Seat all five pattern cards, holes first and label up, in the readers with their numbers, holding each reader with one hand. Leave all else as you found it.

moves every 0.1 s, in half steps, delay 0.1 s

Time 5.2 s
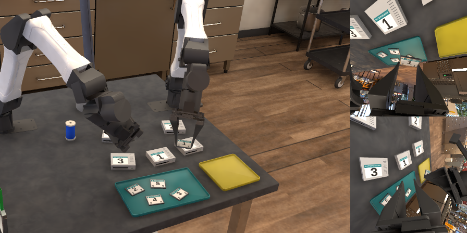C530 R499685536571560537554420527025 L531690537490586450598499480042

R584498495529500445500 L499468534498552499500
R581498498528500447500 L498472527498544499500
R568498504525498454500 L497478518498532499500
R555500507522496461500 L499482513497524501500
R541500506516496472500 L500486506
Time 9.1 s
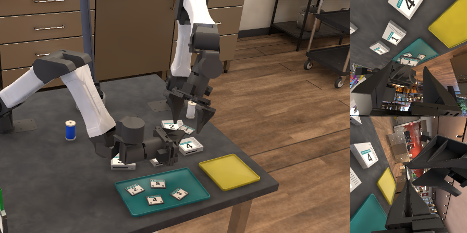C530 R529684544587499549499400499002 L532682547472586456582498443075

R485504468500502500500 L481524536501446507500
R480504442500508500500 L470534520501436509500
R479504429500514500500 L460538508501434509500
R484504429500518500500 L457542506501434507500
R490504444500516500500 L457542506501434507500
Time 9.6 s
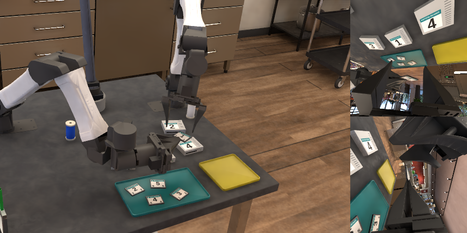C530 R525685531591499542499400499002 L525690553492585448600505493075

R493502458500512500500 L457544506499434508500
R496500473500508500500 L461544506499438508500
R500502485 L465546507500444506500
L472544506500458504500
L483542506501474503500
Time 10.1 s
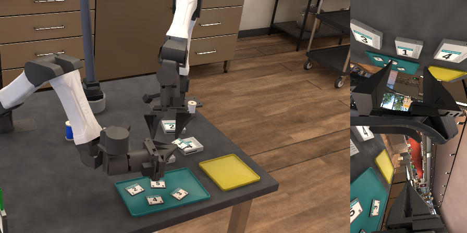C530 R524685525593499536499400499002 L516700554512585449592511539075

L491532505502488501500
L497518503
R500500496
hold
hold
L499508502
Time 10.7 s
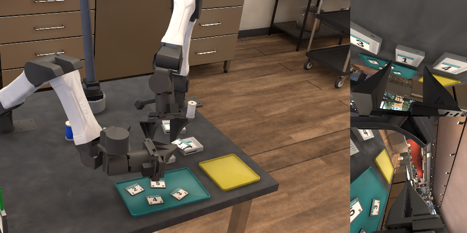C530 R524685525593499536499400499002 L515705555515586451588511546075

L497514501
L499520502
L497520501
L494520500
L493520497501500498500
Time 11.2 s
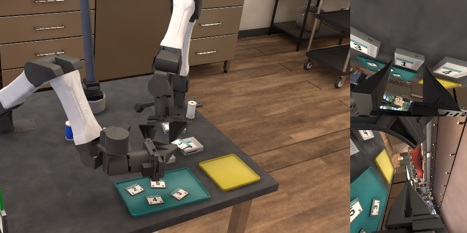C530 R524685525593499536499400499002 L514708555515586451588511546075

L492520499502500494500
L494520500505500493500
L499520502507500488500
L504518502508500486500
L502510501505500489500
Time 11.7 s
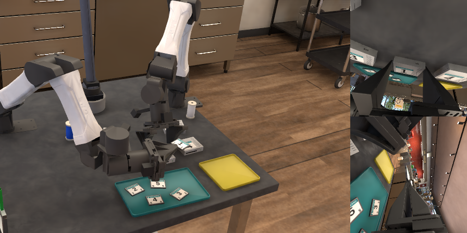C530 R524685525593499536499400499002 L513713555520586454589504546075

hold
hold
L501500498500500500460
L501500498500500500460
L498500499500500500490
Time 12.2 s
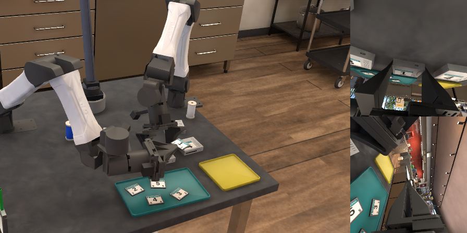C530 R524685525593499536499400499002 L514713555523586455589500546069

L496500498500500500490
L499500497500498500490
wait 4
L500484500
L502466501500502500500
L510438497498512499500
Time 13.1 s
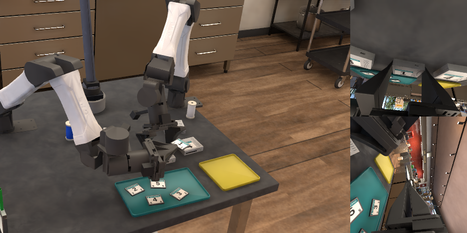C530 R524685525593499536499400499002 L514713555524586456588500547069

L523420496498526499500
L540420501496542500500
L555436509496552500500
L561450514498560499500
L561460514498562499500
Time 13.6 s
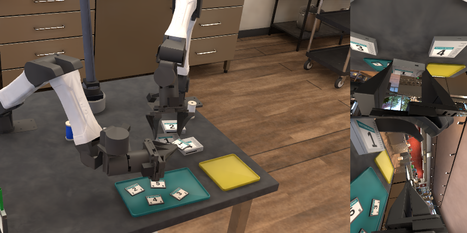C530 R524685525593499536499400499002 L521698557512586451597500523069

L561462514498562499500
R500500500 L563460510496560500500
R503498514500502500500 L562458508496560500500
R505498530 L559458504496558500500
R507496552502504501500 L546462497496552498500
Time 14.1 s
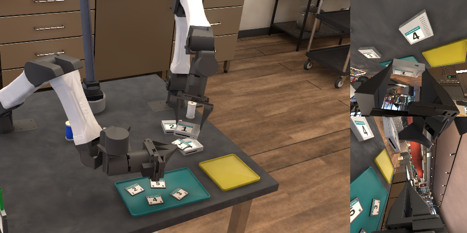C530 R524685526593499536499400499002 L536690561486586452596500471069

R509490564 L533470488496542498500
R507486557498502499500 L514480482498526499500
R504484543 L498488478497514501500
R502488522 L496494483
hold
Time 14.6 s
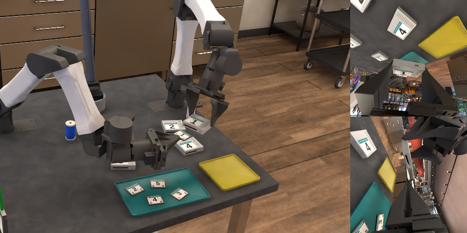C530 R526684538594500534501400499002 L543684558472586457582498443069

R498496504
L499494493
hold
hold
R502494505 L497498497
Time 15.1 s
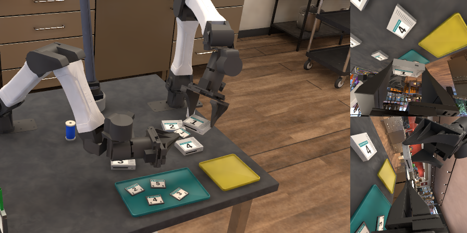C530 R526684539594500534501400498002 L543684558472586457582498443069

R503494508 L496498498500500500500
R503494510498498499500 L493498497
R503494510 L491498496499502502500
R504494510 L493498497
R506492511 L495498496499500502500
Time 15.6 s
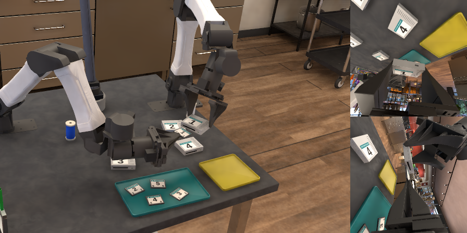C530 R526685541594501535502400499002 L541684558471586458582499442069

R504492510501498498500 L496500498
R503490510 L498500499500500500500
R504486510502498496500 L497500501500500500500
R504486510 L497500501501500498500
R503484510502498496500 L497498501501500498500
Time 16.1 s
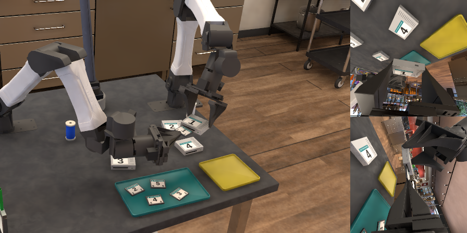C530 R527684543594500535501400497002 L541684558472587459582500443069

R503484510502498494500 L497498501
R504482510 L497498501501502498500
R504482512499496493500 L497500501
R500486511496496494500 L499500497498504499500
R496490509493494495500 L501498492495504502500
